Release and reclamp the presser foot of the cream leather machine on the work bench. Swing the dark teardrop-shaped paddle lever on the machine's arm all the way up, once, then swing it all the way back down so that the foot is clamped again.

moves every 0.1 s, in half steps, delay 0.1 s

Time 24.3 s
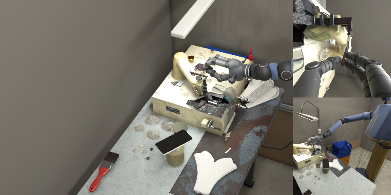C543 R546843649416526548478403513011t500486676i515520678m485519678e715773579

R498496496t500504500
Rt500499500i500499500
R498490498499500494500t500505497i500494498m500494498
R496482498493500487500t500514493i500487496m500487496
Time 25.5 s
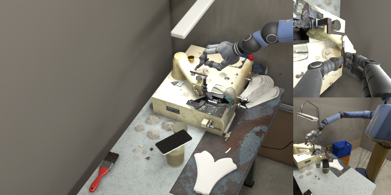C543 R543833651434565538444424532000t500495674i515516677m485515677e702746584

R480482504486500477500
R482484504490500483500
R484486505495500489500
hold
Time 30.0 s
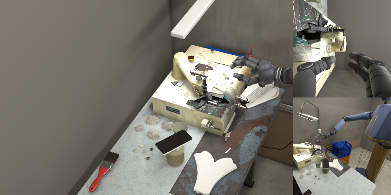C543 R575834632415521548482402511037t500470676i515529678m485529678e747769576

hold
hold
R498498496
hold
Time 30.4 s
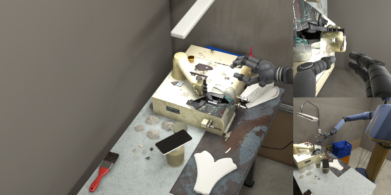C543 R575834632415521548482402511037t500470676i515529678m485529678e747769576

hold
hold
hold
hold
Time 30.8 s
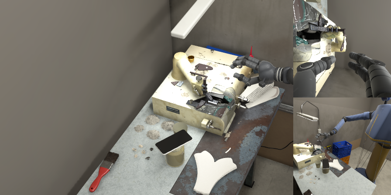C543 R575834632415521548482402511037t500470676i515529678m485529678e747769576

hold
hold
hold
hold
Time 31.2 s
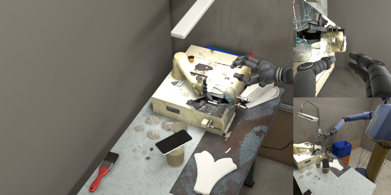C543 R575834632415521548482402511037t500470676i515529678m485529678e747769576

done
